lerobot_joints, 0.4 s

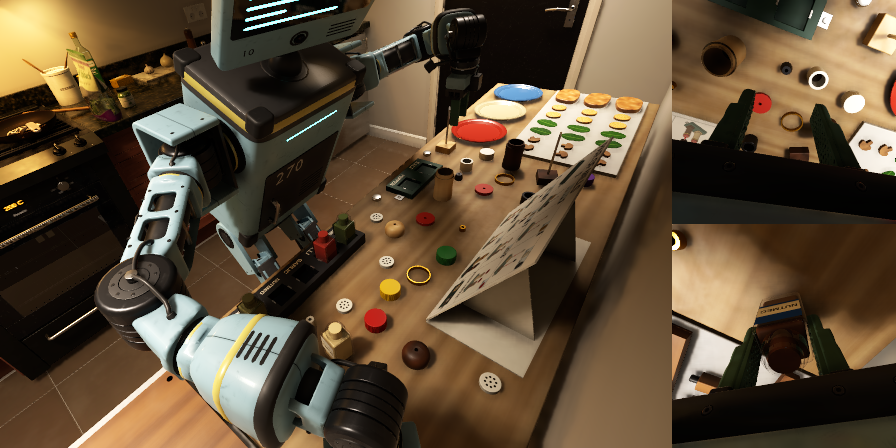R joints 112 49 -91 66 -91 85 -116, 605 -426 896, 1 0 -100, 74 68 1, 44. L joints 128 83 -81 130 -76 105 -126, 345 378 1044, 1 1 -100, -9 100 1, 55. Torso joints 413. Base. Camera 705 -541 1479, -53 56 -64, 78 62 -10
{"right_j1.pos": 112.0, "right_j2.pos": 49.4, "right_j3.pos": -90.6, "right_j4.pos": 66.1, "right_j5.pos": -91.4, "right_j6.pos": 84.9, "right_j7.pos": -115.8, "right_grip.pos": 40, "left_j1.pos": 127.8, "left_j2.pos": 83.3, "left_j3.pos": -80.6, "left_j4.pos": 130.0, "left_j5.pos": -75.6, "left_j6.pos": 105.2, "left_j7.pos": -126.3, "left_grip.pos": 50, "t1.pos": 413.0, "forward.pos": 0.0, "left.pos": 0.0, "turn_left.pos": 0.0}

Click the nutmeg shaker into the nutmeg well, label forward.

{"right_j1.pos": 114.1, "right_j2.pos": 50.8, "right_j3.pos": -89.8, "right_j4.pos": 69.2, "right_j5.pos": -90.6, "right_j6.pos": 87.7, "right_j7.pos": -116.7, "right_grip.pos": 31, "left_j1.pos": 127.8, "left_j2.pos": 83.3, "left_j3.pos": -80.5, "left_j4.pos": 130.1, "left_j5.pos": -75.6, "left_j6.pos": 105.2, "left_j7.pos": -126.4, "left_grip.pos": 50, "t1.pos": 413.0, "forward.pos": 0.0, "left.pos": 0.0, "turn_left.pos": 0.0}
